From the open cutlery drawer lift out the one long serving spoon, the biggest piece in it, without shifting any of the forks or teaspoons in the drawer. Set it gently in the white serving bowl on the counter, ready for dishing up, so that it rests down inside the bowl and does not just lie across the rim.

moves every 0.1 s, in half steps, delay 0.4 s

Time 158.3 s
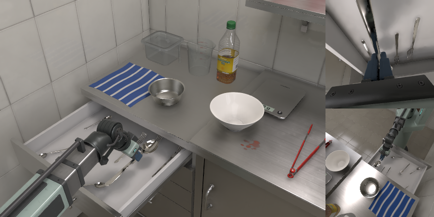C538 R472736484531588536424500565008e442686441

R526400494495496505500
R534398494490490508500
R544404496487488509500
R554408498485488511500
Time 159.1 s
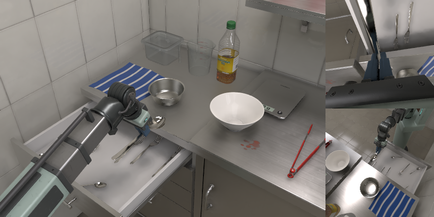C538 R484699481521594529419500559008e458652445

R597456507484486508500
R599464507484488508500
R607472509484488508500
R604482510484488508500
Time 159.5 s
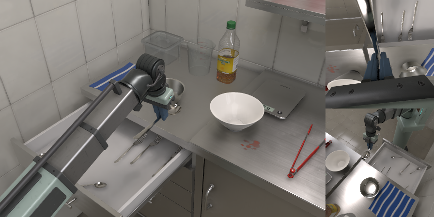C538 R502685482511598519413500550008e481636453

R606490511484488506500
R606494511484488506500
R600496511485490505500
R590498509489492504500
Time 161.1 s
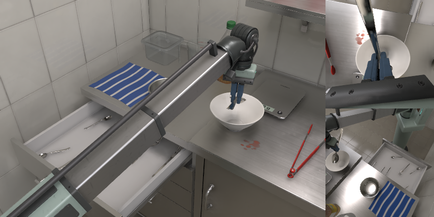C538 R557678488498600495406500533008e540627475

R499556498
R500550498
R500540498
R500532500
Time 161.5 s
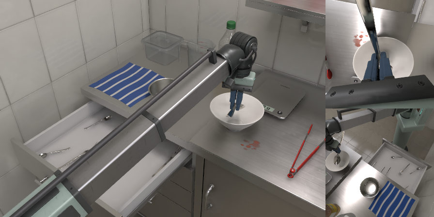C538 R557686488498600495406500533008e540633474

R500520500
R500512500
hold
hold
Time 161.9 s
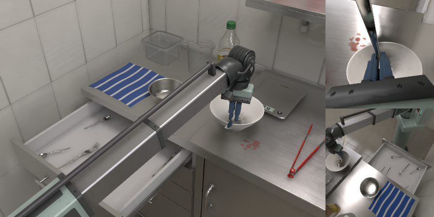C538 R557697487498600495406500533008e540645474

hold
R500500500500500500516
hold
hold
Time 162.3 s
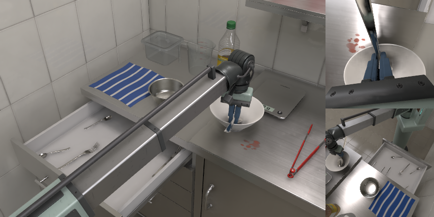C538 R557699487498600495406500533008e540646474

hold
hold
hold
hold
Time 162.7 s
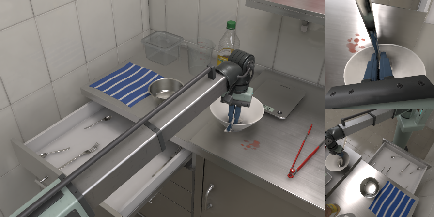C538 R557699487498600495406500533008e540647474

hold
R500488500
R500468500
R500444500500500500524
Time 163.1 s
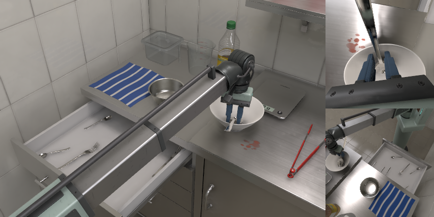C538 R557699487498600495406500533024e540646474

R500426500
R494418499502500499540
R489418495503500497540
R483430494503500497540
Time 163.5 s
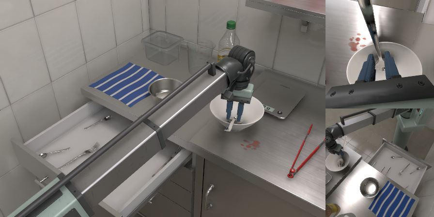C538 R557692487498600495406500533024e540640474

R481444493503500497540
R481456493503500497538
R483472494
R489484495
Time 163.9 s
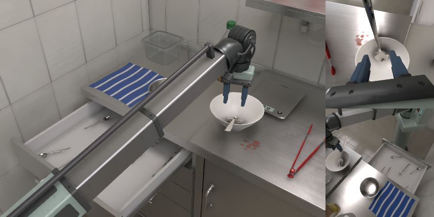C538 R555676486500600497406501533051e538628473

R494492499
hold
hold
hold
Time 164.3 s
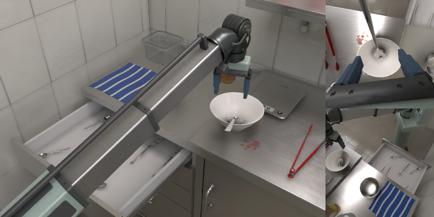C538 R551668485502600498406502534087e533619470

hold
hold
hold
hold
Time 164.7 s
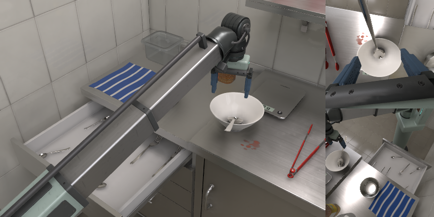C538 R551667485502600498406502533094e533618470

hold
hold
hold
hold
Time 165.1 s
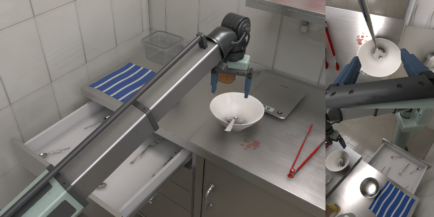C538 R551667485502600498406502533094e533618470

hold
hold
hold
hold
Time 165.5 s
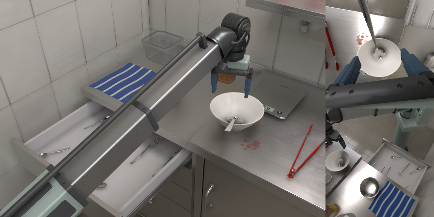C538 R551667485502600498406502533094e533618470

hold
hold
hold
hold
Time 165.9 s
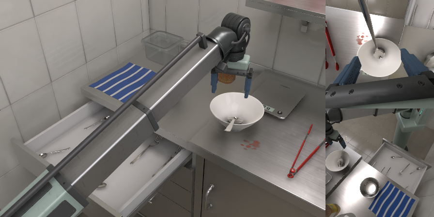C538 R551667485502600498406502533094e533618470

done
